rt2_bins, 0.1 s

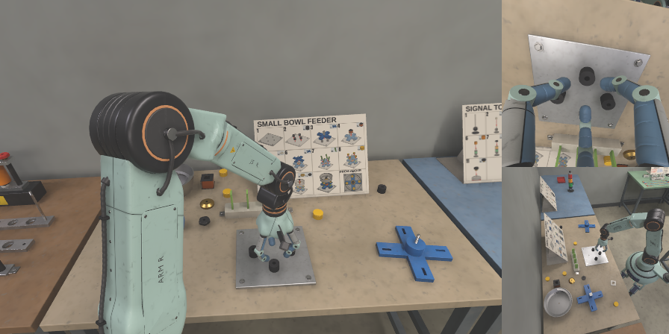R 182 -338 85, 1 -1 -100, 71 71 0, 46, tips 0 -31 146, 27 16 146, -27 15 146. Base. Camera -302 -65 718, 77 -34 -54, -43 -90 -5

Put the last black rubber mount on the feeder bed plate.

0 128 128 128 128 128 128 172 128 128 128 128 128 128 128 128 128 128 124 127
